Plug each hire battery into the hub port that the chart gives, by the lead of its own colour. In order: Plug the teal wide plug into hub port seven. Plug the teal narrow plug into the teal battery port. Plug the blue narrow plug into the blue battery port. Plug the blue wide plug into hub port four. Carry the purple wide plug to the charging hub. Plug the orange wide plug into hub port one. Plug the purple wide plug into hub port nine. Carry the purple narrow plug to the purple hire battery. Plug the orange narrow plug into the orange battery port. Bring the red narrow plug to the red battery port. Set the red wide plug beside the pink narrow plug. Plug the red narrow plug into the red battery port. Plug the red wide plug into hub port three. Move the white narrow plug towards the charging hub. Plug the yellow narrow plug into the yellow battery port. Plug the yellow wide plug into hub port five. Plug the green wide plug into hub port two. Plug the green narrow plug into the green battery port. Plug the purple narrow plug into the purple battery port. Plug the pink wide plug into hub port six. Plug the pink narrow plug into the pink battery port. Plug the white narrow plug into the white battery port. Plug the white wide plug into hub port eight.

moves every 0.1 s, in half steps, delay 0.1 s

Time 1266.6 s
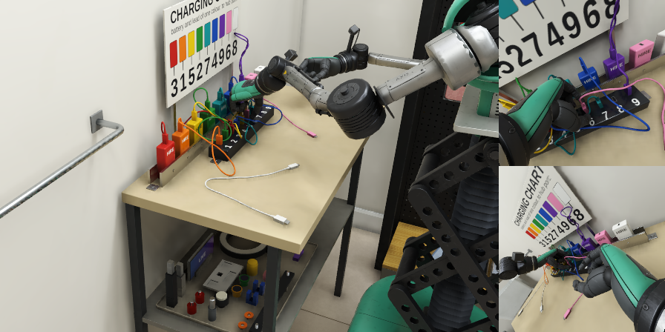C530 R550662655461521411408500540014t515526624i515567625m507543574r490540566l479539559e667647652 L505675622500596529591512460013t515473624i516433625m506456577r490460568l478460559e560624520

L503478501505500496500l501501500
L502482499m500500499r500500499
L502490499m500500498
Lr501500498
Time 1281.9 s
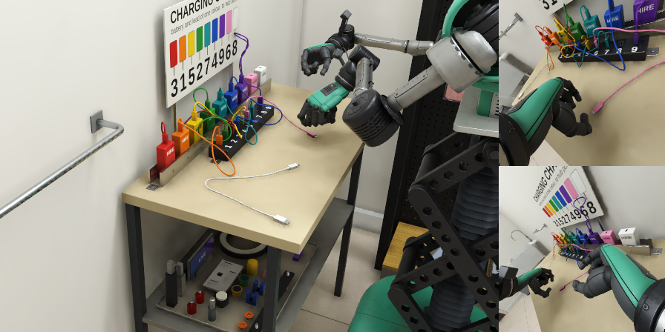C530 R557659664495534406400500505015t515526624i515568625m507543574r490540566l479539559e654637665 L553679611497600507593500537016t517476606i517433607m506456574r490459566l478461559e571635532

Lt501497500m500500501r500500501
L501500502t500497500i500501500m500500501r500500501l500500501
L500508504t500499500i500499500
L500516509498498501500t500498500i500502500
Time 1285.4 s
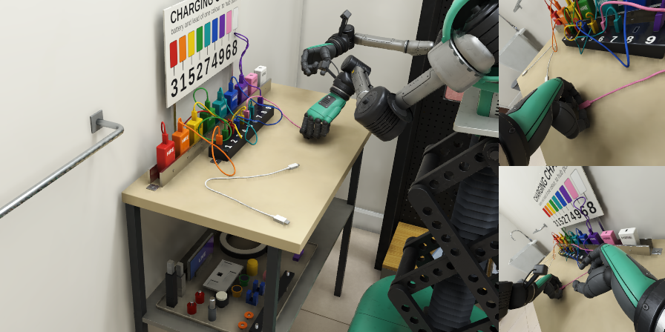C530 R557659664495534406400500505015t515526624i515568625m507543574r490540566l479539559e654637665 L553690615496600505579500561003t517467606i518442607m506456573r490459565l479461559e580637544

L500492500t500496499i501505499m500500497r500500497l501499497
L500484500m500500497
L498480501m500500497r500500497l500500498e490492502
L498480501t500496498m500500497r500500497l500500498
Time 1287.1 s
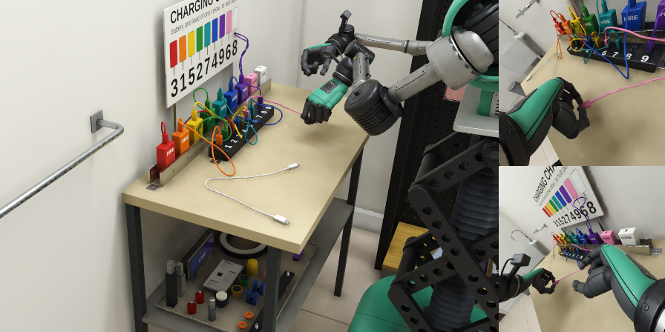C530 R557659664495534406400500505015t515526624i515568625m507543574r490540566l479539559e654637665 L553679616494599510581499558002t518466606i518442608m506455563r490457556l478459551e573633542

L495482502526524509500
L497484503528526510500
L497486503528526510500
L495486504526526510500
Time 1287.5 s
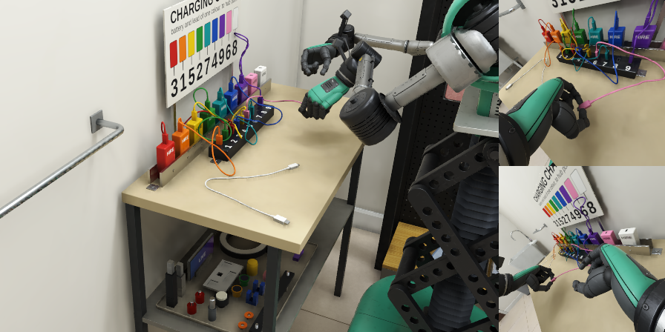C530 R557659664495534406400500505015t515526624i515568625m507543574r490540566l479539559e654637665 L551674617492595529591495542002t518466606i518442608m506455563r490457556l478459551e569634531

L493486505526526510500
L493486505528526510500e486490438
L493486505529528511500e488486438
L493486505529528511500e491488439
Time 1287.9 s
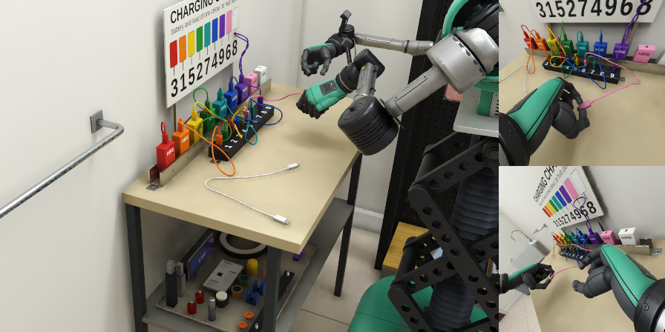C530 R557659664495534406400500505015t515526624i515568625m507543574r490540566l479539559e654637665 L550671619492587549597496523002t518466606i518442608m506455563r490457556l478459551e567633519

L493486503528526510500
L493488503528526510500
L492486506526526510500
L493488505526524509500
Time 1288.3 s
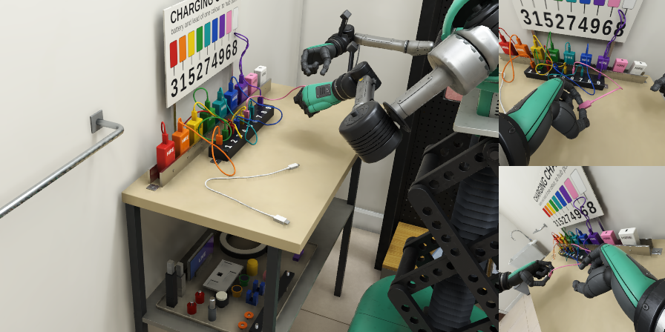C530 R557659664495534406400500505015t515526624i515568625m507543574r490540566l479539559e654637665 L549668621496577564600501505002t518466606i518442608m506455563r490457556l478459551e566630506

L495490504520518506500
L496494502512512503500
hold
L498500501503502501500
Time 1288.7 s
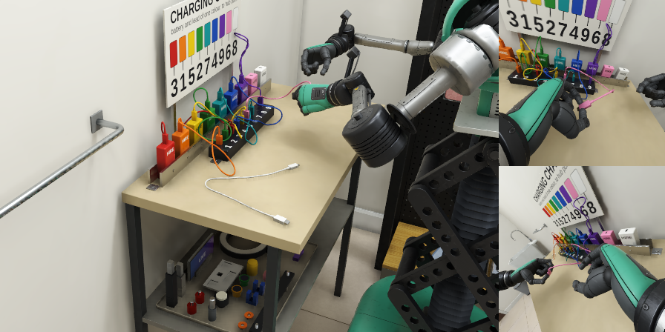C530 R557659664495534406400500505015t515526624i515568625m507543574r490540566l479539559e654637665 L548666622503567574599506491002t518466606i518442608m506455563r490457556l478459551e566629500

hold
hold
L502498499
hold
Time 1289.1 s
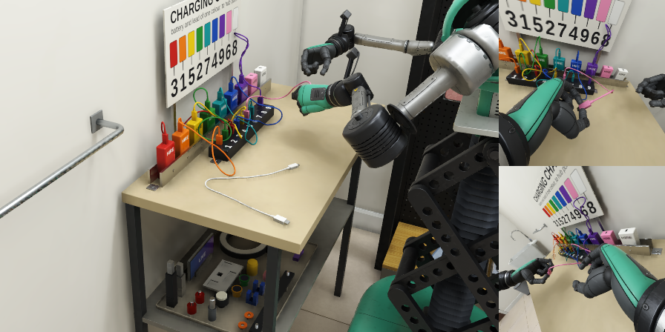C530 R557659664495534406400500505015t515526624i515568625m507543574r490540566l479539559e654637665 L548666622503566575599506491002t518466606i518442608m506455563r490457556l478459551e566629499

hold
L500500500
R503500501 L501500502
R510500502 L501498508502502499500
R519498505502502499500 L503498516505504498500
R534498507504506498500 L503496531510508498500e496500515
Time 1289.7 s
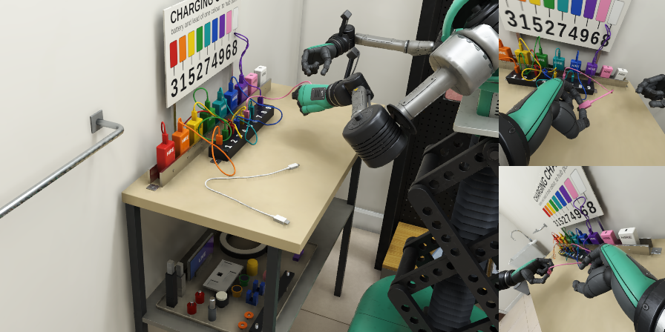C530 R557659664495534406400500505015t515526624i515568625m507543574r490540566l479539559e654637665 L548666623503566575599506490002t518466606i518442608m506455563r490457556l478459551e566629500

R547498512504508498500 L506494543514512496500
R556500513504508498500 L506492550515516495500
R558500514504508500500 L506492554517516495500
R556498513504508500500 L506494554517516495500
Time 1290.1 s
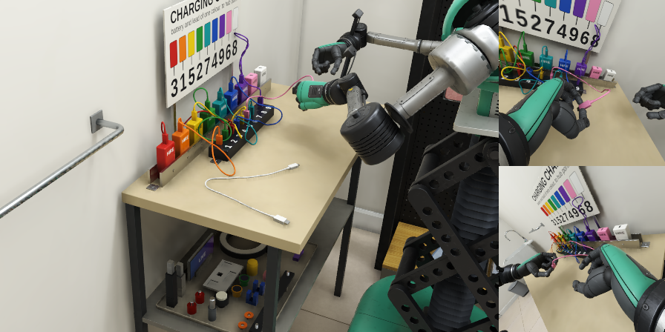C530 R566659667491537407401501510015t515526624i515568625m507543574r490540566l479539559e665638666 L549665631512559580598505482002t518466606i518442608m506455563r490457556l478459551e566630504

R553498512502508499500 L509496555516516493500
R542498510502506499500 L511498554517516495500e503508538
R527500506502504499500 L512500553517514495500e507510541
R512500503 L515504555517514495500
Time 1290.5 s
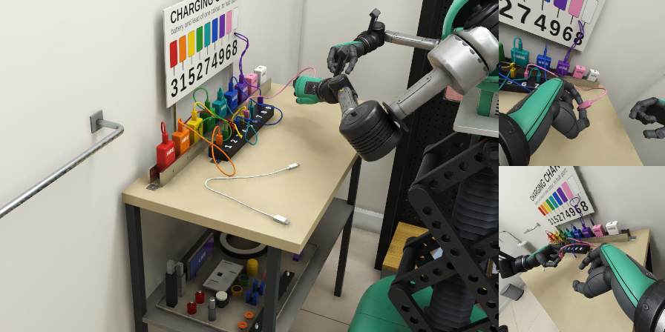C530 R577659669485539409401501516015t515526624i515568625m507543574r490540566l479539559e678637664 L552664643524548585596503471002t518466606i518442608m506455563r490457556l478459551e566632512

L515506555515514494500
L513506551515514494500
L512504547514512496500
L511504535510510498500
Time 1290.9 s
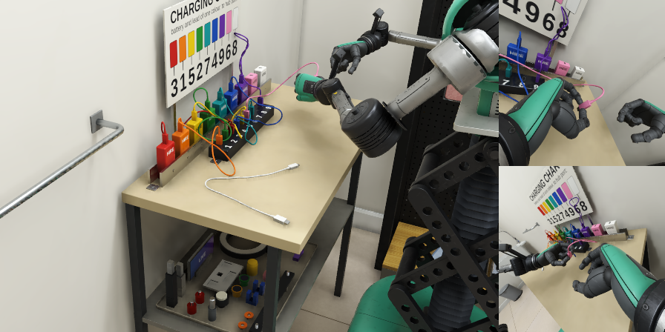C530 R578659670485540410401501517015t515526624i515568625m507543574r490540566l479539559e679637664 L555664654534538586593503463002t518466606i518442608m506455563r490457556l478459551e570635521

L506500524508506499500
L502500510504502498500
hold
Lt500497499i501507496
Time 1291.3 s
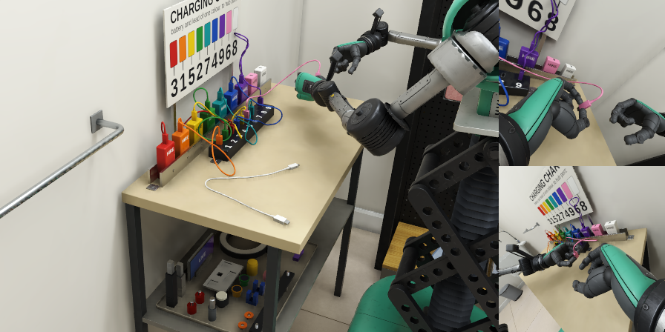C530 R578659670485540409401501517015t515526624i515568625m507543574r490540566l479539559e679637664 L557665660540531586590504457002t518466606i518442608m506455563r490457556l478459551e573637527

hold
hold
R496496500502504499500t500503500i500498500
R492494501506508499500t501507499i501494499m500500498r500500498l500500499
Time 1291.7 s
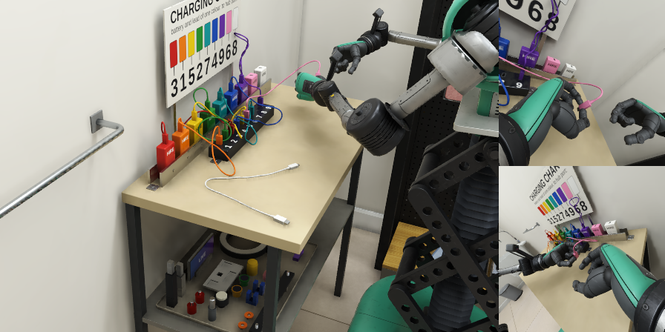C530 R578659670485540409401501517015t515526624i515568625m507543574r490540566l479539559e679637664 L557665660540531586590504457002t518467606i518443608m506455563r490457556l478459551e573637527

R486492502514514496500t500502500i500498500m499500500r499500500l501500500
R479490502519520494500t500499500i499501500r500500501e523486507
R474488500522522495500r500500501l500500501e524484509
R471490498522522495500t500498500
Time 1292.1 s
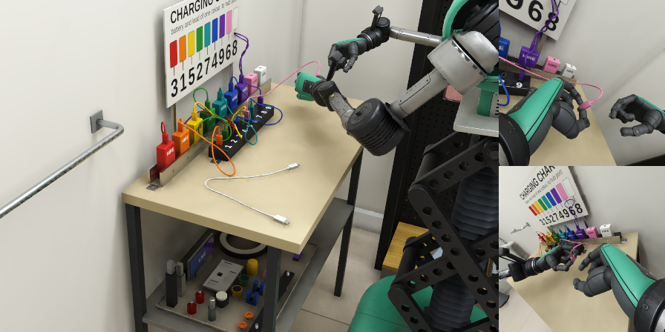C530 R575658670477548415404501526010t515529624i516565625m506543574r490540566l479539559e682635665 L557665660540531586590504457002t518467606i518443608m506455563r490457556l478459551e573637526

R466492493518520496500i500501500
R465492489516518497500
R466494487513514499500
R468494486511512500500
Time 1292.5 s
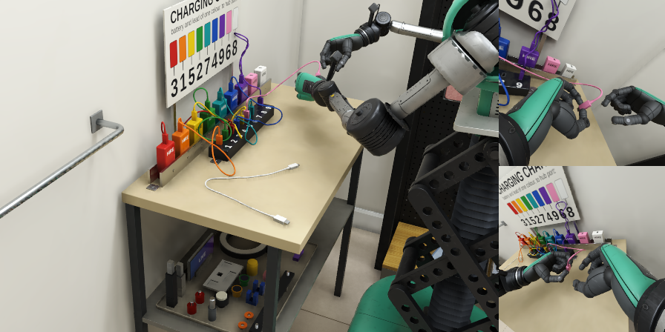C530 R568657669468560427408500540013t515527624i515566625m506543574r490540566l478539560e685633666 L557665660540531586590504457002t518467607i518443608m506455563r490457556l478459551e573637526

R476496489506508499500
R484498494504506498500
R492500497
hold
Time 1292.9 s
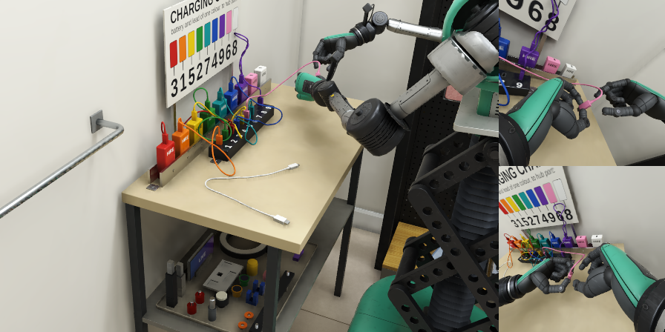C530 R562656668464564432411498546013t515527624i515567625m506543574r490540566l478539560e683633667 L557665660540531586590504457002t518467607i518443608m506455563r490457556l478459551e573637526

hold
hold
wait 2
R498502496t500502500i500498500
R496504491t500506499i500494499m500500498r500500498l501500498
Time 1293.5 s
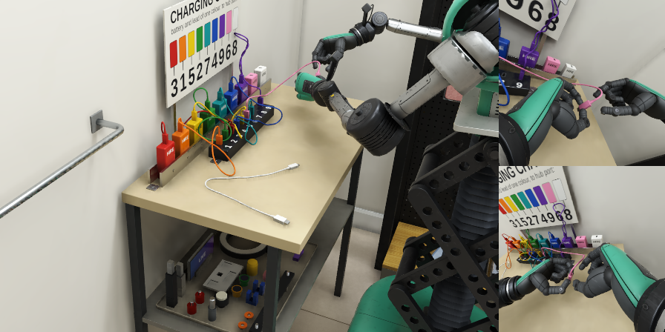C530 R562656667463564432411498546013t515527624i515567625m506543574r490540566l478539560e683633667 L557665660540531586590504457002t518467607i518443608m506455563r490457556l478459551e573637526

R493508484t500501500i500499500m501500500r500500499l501500500
R490510478m500500501r500500501
R491510480t500497501r500500501l500500501
R491508484
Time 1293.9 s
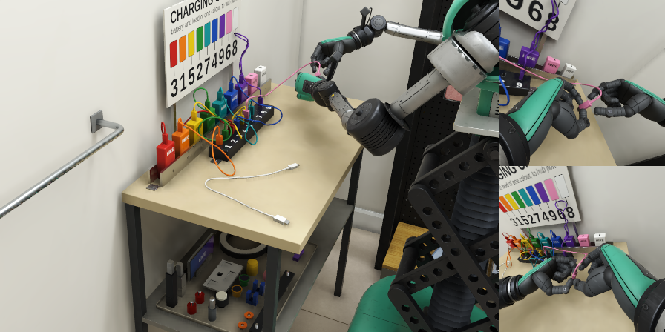C530 R560658664463564432411498546010t515529624i516565625m506543574r490540566l479539559e682634667 L557665660540531586590504457002t518467607i518443608m506455563r490457556l478459551e573637526

R493506488
R497504493
hold
hold
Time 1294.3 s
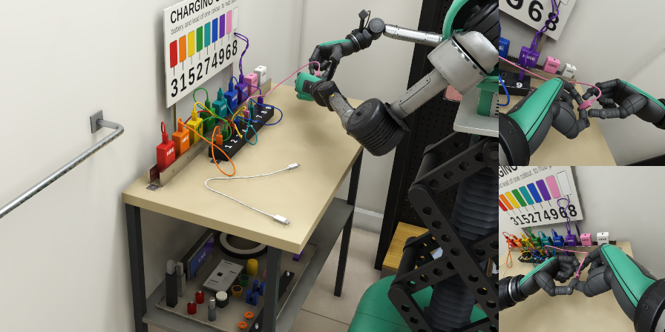C530 R559660662463564432411498546012t515528625i516565625m506543574r490540566l479539560e681635666 L557665660540531586590504457002t518467607i518443608m506455563r490457556l478459551e573637526

hold
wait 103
R499500498t500503500
R497500499t500506500i500496500
Rt500506500
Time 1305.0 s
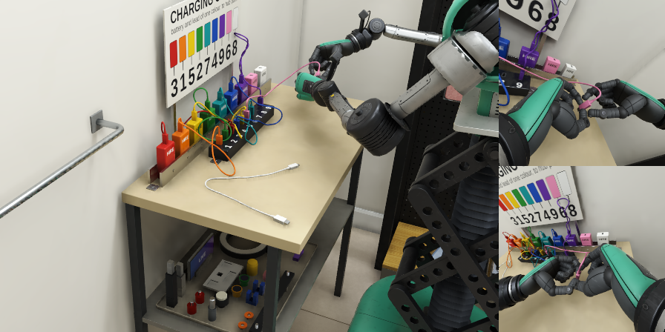C530 R559660662463564432411498546010t515529625i516565625m506543574r490540566l479539560e681635666 L557665660540531586590504457002t518467607i518443608m506455563r490457556l478459551e573637526

Rt500506500i500496500
R500500500t500506499i500496500
Rt500506499i500496500
Rt500501499i500495500
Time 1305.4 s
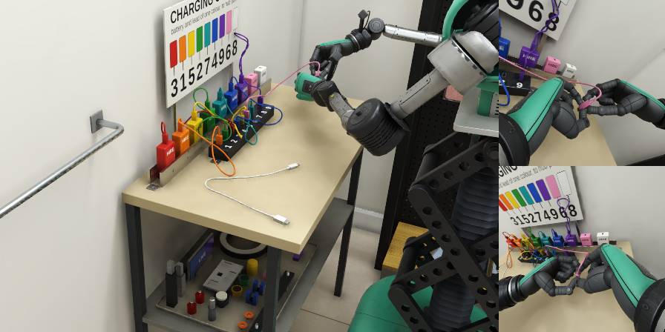C530 R559660662463564432411498546003t515534625i516560625m506543574r490540566l479539560e681635666 L557665660540531586590504457002t518467606i518443608m506455563r490457556l478459551e573637526

Rt500505499i500496499
Rt501514496i502488496m500500498r500500498l500500498
Rt502523492i504481492m500500497r500500497
Rt502525490i504479490r500500498l501500498
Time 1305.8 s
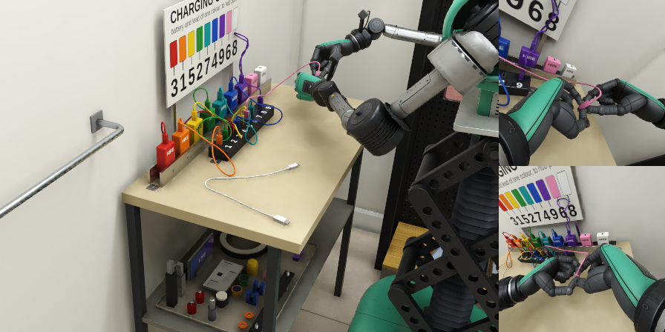C530 R559660662463564432411498546001t515534625i516558625m506543573r490540565l479539559e681635666 L557665660540531586590504457002t517467606i518443608m506455563r490457556l478459551e573637526

Rt501518494i502485494
Rt500505498i498497498m500500501r500500501l500500501
Rt499496500i498505500m500500503r500500502l500500502
Rt499495500i498506500m500500502r500500502 Li501505497
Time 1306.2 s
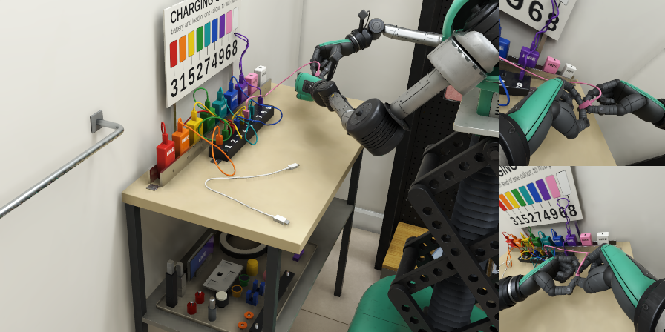C530 R559660662463564432411498546001t516535625i517558625m506543572r490540564l479539558e681635666 L557665660540531586590504457002t517467607i518443607m506455563r490457556l478459551e573637526

Rt500495500i499506501m500500501 Lt500497499i501504498
Rt500496500 Lm500500501
Ri500501500 Lr500500501
Lt500497498
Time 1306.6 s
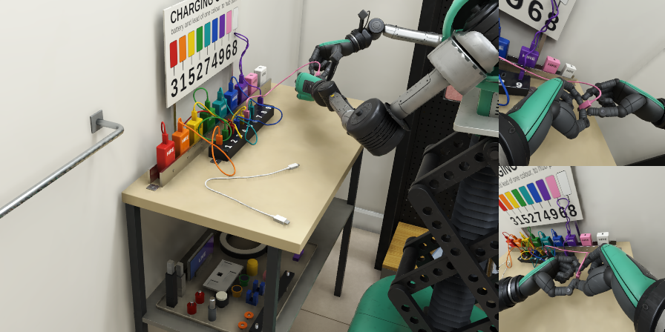C530 R559660662463564432411498546010t515529624i515564626m506543574r490540566l479539559e681635666 L557665660540531586590504457003t517467607i519443608m506455563r490457556l478459551e573637526

R499498498t500501500
R498498496 Lt500496498
Li501505497m500500499r500499499
hold
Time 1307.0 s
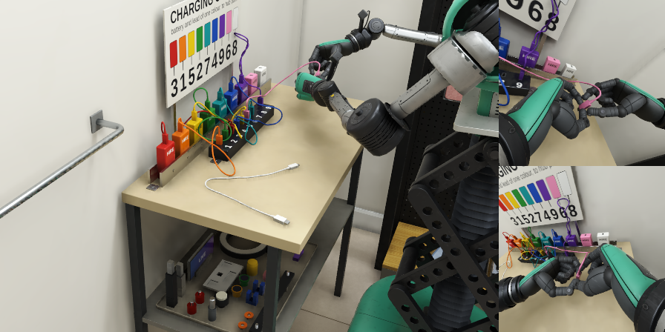C530 R559659661463564432411498546009t515529625i515563625m506543574r490540566l479539559e681635666 L557665660540531586590504457002t517466606i519443608m506455563r490457557l478459551e573637526

hold
Rt500506500i500496500
hold
Rt500506500i500495500
Rt500501499i500495500
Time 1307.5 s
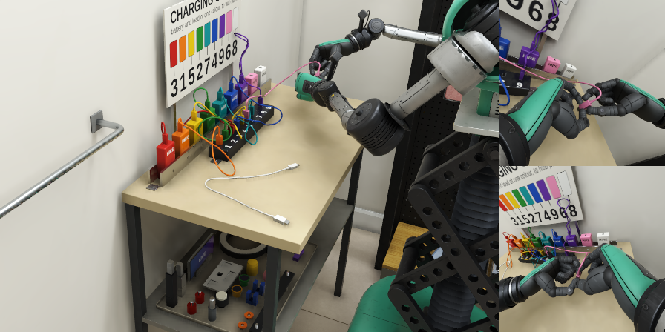C530 R558659661463564432411498546005t515532625i515561626m506543574r490540566l479539559e681635666 L557665660540531586590504457002t517466606i519443608m506455563r490457556l478459551e573637526

Ri501495500
Ri501494500
Rt501511498i502491497m500500499
Rt502520494i503483493m500500497r500500497l500500497 Lt500498499i500504498
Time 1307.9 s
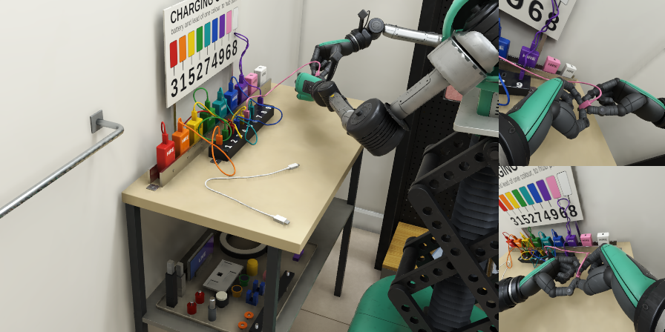C530 R558659661463564432411498546004t515532624i516557626m506543574r490540566l479539559e681635666 L557665660540531586590504457002t517466606i519443607m506455563r490457556l478459551e573637526

R499500498t503528490i504476488 Lt500497499
Rm500500497r500500497l501500497 Lt501496498i501505497
Rm500500497r500500497l501501498 Lt501497499i501505498
Rm500500497l501501498 Lt501496498i501505497
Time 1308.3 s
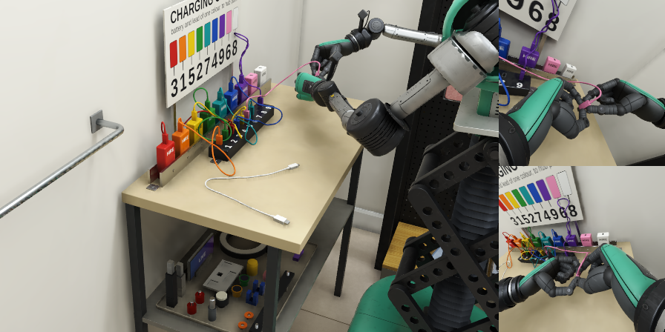C530 R558659661463564432411498546000t515534625i517556626m506543571r490540563l479539556e680635666 L557665660540531586590504457002t517466606i518442607m506455563r490457556l478459551e573637526

Rm500500497r500500497l500500498 Li501506497
Rm500500497r500500497l500500498
hold
Rm500500497r500501498l500501498
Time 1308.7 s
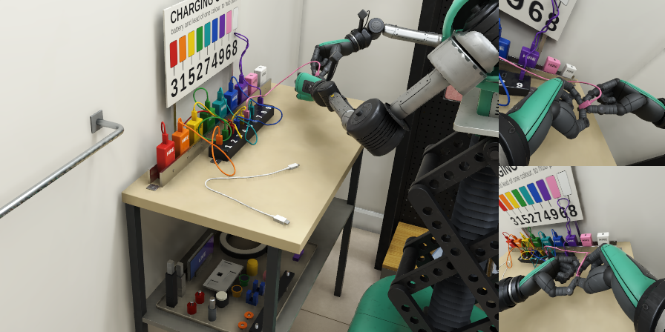C530 R558659661463564432411498546000t515534625i518556626m506543567r490540559l479540554e680635666 L557665660540531586590504457002t517466606i518442607m506455563r490457556l478459551e573637526

hold
hold
Rm500501498r499501499l500501499
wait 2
Rt502523491i502479490m500500501
Rt501511496i500491496m500499505r500500503l501498502
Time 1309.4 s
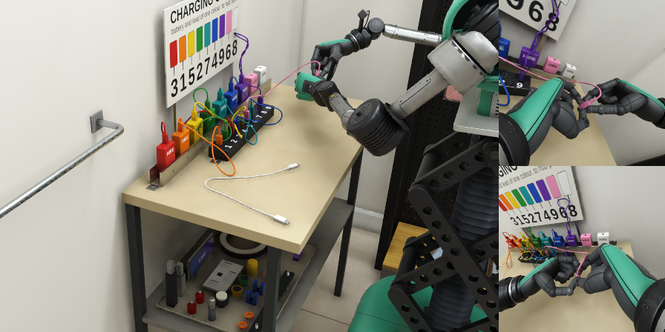C530 R558659661463564432411498546001t515534625i518556626m506545563r490541557l478542551e680635666 L557665660540531586590504457002t517466606i518442607m506455563r490457556l478459551e573637526

Rt500498499i498505499m500500506r500499508l501498506
Rt500492500i497510500m500500506l501498507
Rt500491500i498510500m500500505l500499505
Rt500492500m500501503r500500502 Lt501497499i501505498
